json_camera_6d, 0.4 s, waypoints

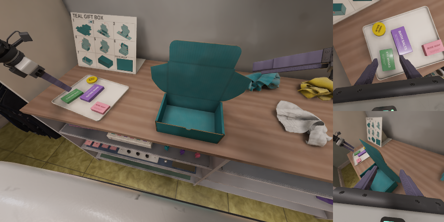R 283 -126 354, -63 -10 77, 78 -11 62, 74. L -495 -121 575, 20 36 91, 85 41 -34, 72. Base. Head 11 52. Camera 463, 0 -62 -78
{"right": {"position": [0.283, -0.126, 0.354], "rotation": [-0.023, -0.988, -0.151, 0.776, -0.112, 0.620], "gripper": 0.074}, "left": {"position": [-0.495, -0.121, 0.575], "rotation": [0.497, -0.839, 0.221, 0.845, 0.411, -0.342], "gripper": 0.072}, "base": [0.000, 0.000, 0.000], "head": [0.200, 0.902]}

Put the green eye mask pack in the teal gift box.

{"right": {"position": [0.283, -0.125, 0.354], "rotation": [-0.023, -0.988, -0.151, 0.776, -0.113, 0.621], "gripper": 0.074}, "left": {"position": [-0.507, -0.077, 0.623], "rotation": [0.482, -0.844, 0.236, 0.859, 0.403, -0.316], "gripper": 0.072}, "base": [0.000, 0.000, 0.000], "head": [0.203, 0.899]}
